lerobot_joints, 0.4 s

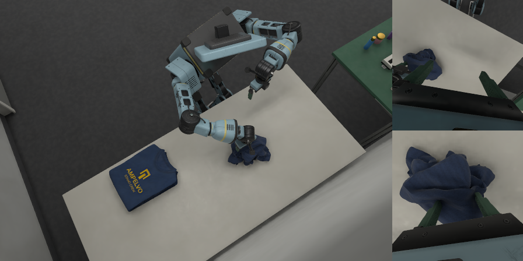R joints -39 146 60 88 109 -73 56, 573 -220 100, 0 1 -100, -17 -99 -1, 79. L joints 150 12 -88 90 119 -97 81, 432 -5 307, 0 0 -100, 0 100 0, 110. Torso joints 366. Base. Camera 804 -687 1623, -30 20 -93, 66 75 -5
{"right_j1.pos": -39.2, "right_j2.pos": 145.5, "right_j3.pos": 60.3, "right_j4.pos": 88.1, "right_j5.pos": 108.8, "right_j6.pos": -73.2, "right_j7.pos": 56.3, "right_grip.pos": 72, "left_j1.pos": 149.5, "left_j2.pos": 11.8, "left_j3.pos": -87.9, "left_j4.pos": 90.5, "left_j5.pos": 119.1, "left_j6.pos": -97.4, "left_j7.pos": 81.2, "left_grip.pos": 100, "t1.pos": 365.6, "forward.pos": 0.0, "left.pos": 0.0, "turn_left.pos": 0.0}

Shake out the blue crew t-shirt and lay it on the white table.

{"right_j1.pos": -41.4, "right_j2.pos": 146.1, "right_j3.pos": 59.2, "right_j4.pos": 87.8, "right_j5.pos": 107.5, "right_j6.pos": -70.7, "right_j7.pos": 56.5, "right_grip.pos": 72, "left_j1.pos": 149.5, "left_j2.pos": 11.8, "left_j3.pos": -87.9, "left_j4.pos": 90.5, "left_j5.pos": 119.1, "left_j6.pos": -97.4, "left_j7.pos": 81.2, "left_grip.pos": 100, "t1.pos": 365.6, "forward.pos": 0.0, "left.pos": 0.0, "turn_left.pos": 0.0}
